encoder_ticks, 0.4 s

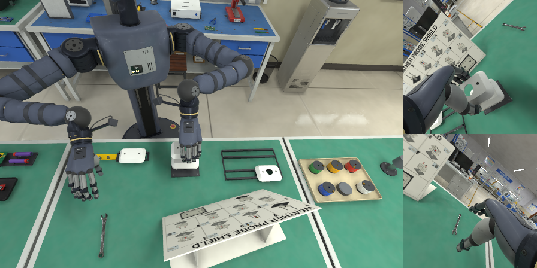R joints 74 69 -77 128 26 -73 80, 556 -293 141, 40 -5 -92, 89 -21 40, 91, tips 15 -7 125, 21 98 127, 4 100 125, -13 101 121, -28 100 105. L joints 90 27 -81 102 62 -77 52, 562 21 154, 1 4 -100, -92 40 1, 71, tips 15 -3 125, 21 -89 125, 4 -89 125, -12 -90 121, -28 -86 109. Torso joints 602. Camera 900 -137 763, -50 32 -80, 45 89 8
2889,2838,1172,3505,2342,1218,2962,91,15,-7,125,21,98,127,4,100,125,-13,101,121,-28,100,105,3068,2360,1125,3212,2752,1170,2637,71,15,-3,125,21,-89,125,4,-89,125,-12,-90,121,-28,-86,109,602

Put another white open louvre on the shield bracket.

2889,2838,1172,3505,2342,1218,2962,90,15,-6,125,21,101,125,4,100,125,-13,100,121,-28,100,104,3045,2362,1113,3217,2726,1185,2647,56,15,-15,125,21,-82,126,4,-87,125,-12,-88,122,-28,-86,109,602
